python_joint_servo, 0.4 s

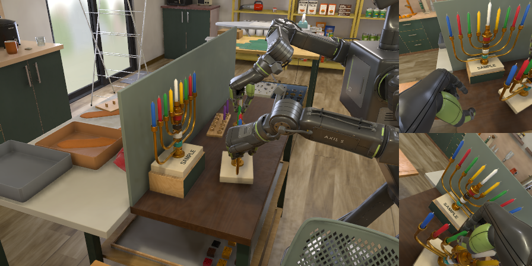R joints 107 -1 -93 85 -114 86 -93, 507 113 1110, 6 -2 -100, 100 0 6, 1, tips 16 33 125, 16 54 126, 7 45 63, -10 43 56, -22 42 51. L joints 77 76 -70 94 110 -56 13, 504 328 1071, -9 -50 -86, -99 17 0, 20, tips 15 -23 124, 15 -71 126, 7 -43 74, -10 -40 66, -22 -39 60. Torso joints 455. Base. Camera 570 1166 1542, 6 -89 -45, -100 -6 0
right.servo_j([1.864, -0.024, -1.626, 1.476, -1.983, 1.503, -1.620])
right.gripper.move(0.001)
right.move_thumb(0.016, 0.033, 0.125)
right.move_index(0.016, 0.054, 0.126)
right.move_middle(0.007, 0.045, 0.063)
right.move_ring(-0.010, 0.043, 0.056)
right.move_little(-0.022, 0.042, 0.051)
left.servo_j([1.336, 1.322, -1.215, 1.646, 1.911, -0.982, 0.222])
left.gripper.move(0.020)
left.move_thumb(0.015, -0.023, 0.124)
left.move_index(0.015, -0.071, 0.126)
left.move_middle(0.007, -0.043, 0.074)
left.move_ring(-0.010, -0.040, 0.066)
left.move_little(-0.022, -0.039, 0.060)
torso.move(0.455)
base.move(0.000, 0.000, 0.000)

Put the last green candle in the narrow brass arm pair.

right.servo_j([1.852, -0.023, -1.639, 1.484, -1.993, 1.494, -1.607])
right.gripper.move(0.000)
right.move_thumb(0.017, 0.046, 0.121)
right.move_index(0.018, 0.041, 0.121)
right.move_ring(-0.011, 0.042, 0.056)
right.move_little(-0.021, 0.042, 0.051)
left.servo_j([1.338, 1.322, -1.214, 1.645, 1.911, -0.985, 0.224])
left.gripper.move(0.019)
left.move_index(0.015, -0.071, 0.125)
left.move_middle(0.007, -0.044, 0.074)
left.move_ring(-0.010, -0.040, 0.065)
left.move_little(-0.021, -0.039, 0.060)
torso.move(0.453)
